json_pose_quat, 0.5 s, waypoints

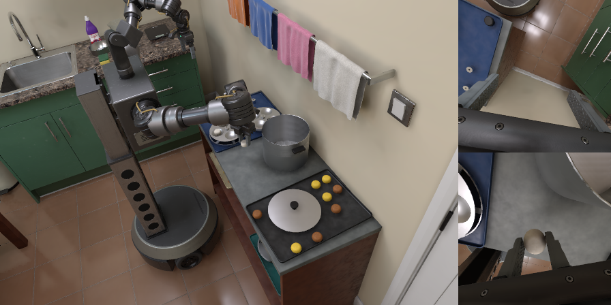R 444 -275 127, 0 -1 -100, 46 -89 1, 34. L 412 371 308, 0 0 -100, -16 99 0, 110. Base. Camera 46 -1363 1184, 20 69 -69, 91 -39 -12
{"right": {"position": [0.444, -0.275, 0.127], "rotation": [0.003, 0.971, 0.237, 0.000], "gripper": 0.034}, "left": {"position": [0.412, 0.371, 0.308], "rotation": [0.001, 0.082, -0.997, 0.001], "gripper": 0.110}, "base": [0.000, 0.000, 0.000]}

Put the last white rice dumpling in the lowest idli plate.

{"right": {"position": [0.438, -0.133, 0.103], "rotation": [-0.001, 0.918, 0.396, 0.001], "gripper": 0.032}, "left": {"position": [0.412, 0.372, 0.308], "rotation": [0.001, 0.082, -0.997, 0.002]}}
